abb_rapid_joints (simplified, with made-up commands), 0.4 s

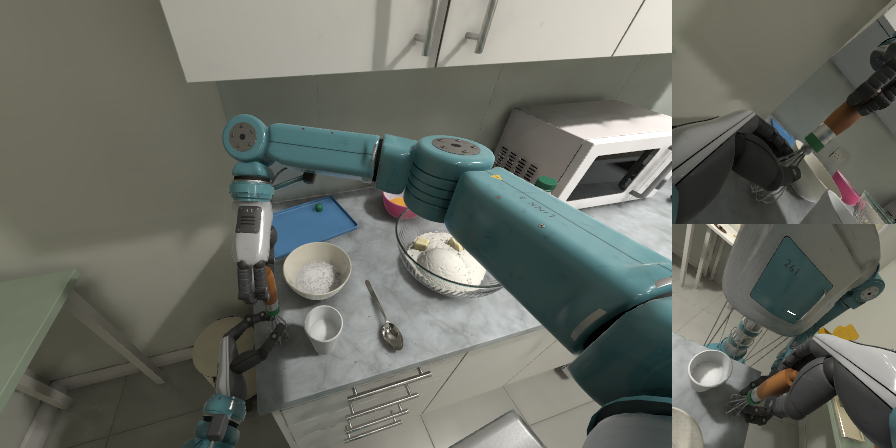R joints 90 12 -85 69 124 -97 -95, 413 -25 195, -3 2 -100, -91 42 3, 37, tips 15 21 124, 21 72 125, 4 73 125. L joints -9 7 -30 102 3 5 87, 409 -16 73, 39 -92 3, -92 -39 -2, 17, tips 15 -29 124, 20 -59 125, 5 -62 125. Torso joints 403. Base. Head -22 41. Camera 117 -32 558, 70 -28 -66, -38 -93 0
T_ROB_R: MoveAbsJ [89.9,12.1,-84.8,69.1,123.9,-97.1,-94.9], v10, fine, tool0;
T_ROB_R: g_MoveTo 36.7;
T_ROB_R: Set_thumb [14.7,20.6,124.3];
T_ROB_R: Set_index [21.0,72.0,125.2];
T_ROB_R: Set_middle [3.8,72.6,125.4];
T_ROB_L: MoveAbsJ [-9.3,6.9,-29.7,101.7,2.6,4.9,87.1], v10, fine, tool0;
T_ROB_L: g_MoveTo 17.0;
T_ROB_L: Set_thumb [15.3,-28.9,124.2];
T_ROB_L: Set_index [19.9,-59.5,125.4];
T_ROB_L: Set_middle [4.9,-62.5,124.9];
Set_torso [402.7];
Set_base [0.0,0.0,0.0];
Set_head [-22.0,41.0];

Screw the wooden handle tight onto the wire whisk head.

T_ROB_R: MoveAbsJ [89.9,12.1,-84.9,69.0,123.8,-97.1,-94.9], v10, fine, tool0;
T_ROB_R: g_MoveTo 25.7;
T_ROB_R: Set_thumb [14.7,26.7,124.3];
T_ROB_R: Set_index [21.0,66.3,125.2];
T_ROB_R: Set_middle [3.8,65.2,125.4];
T_ROB_L: MoveAbsJ [-9.3,6.9,-29.7,101.5,2.6,5.0,87.1], v10, fine, tool0;
T_ROB_L: g_MoveTo 2.2;
T_ROB_L: Set_thumb [15.8,-53.5,115.3];
T_ROB_L: Set_index [19.7,-41.6,118.3];
T_ROB_L: Set_middle [4.4,-53.1,121.6];
Set_base [-0.1,0.1,0.0];
Set_head [-21.9,41.0];
